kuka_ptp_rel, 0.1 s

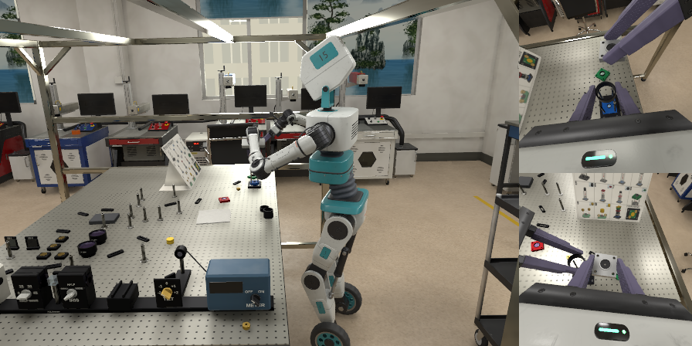R joints 55 59 -47 127 -129 77 44, 537 -216 233, 70 18 -70, 25 -97 0, 53. L joints 57 8 -53 90 -123 70 -6, 532 -136 182, 28 -66 -69, -92 -38 0, 47. Torso joints 376. Base. Camera -357 1825 741, 38 -88 -29, -92 -39 -2

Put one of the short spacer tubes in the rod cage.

R: GRIP(43.0)
L: PTP_REL {A1 -0.25, A2 0.06, A3 -0.10, A4 -0.32, A5 -0.02, A6 -0.39, A7 -0.39}
L: GRIP(43.0)
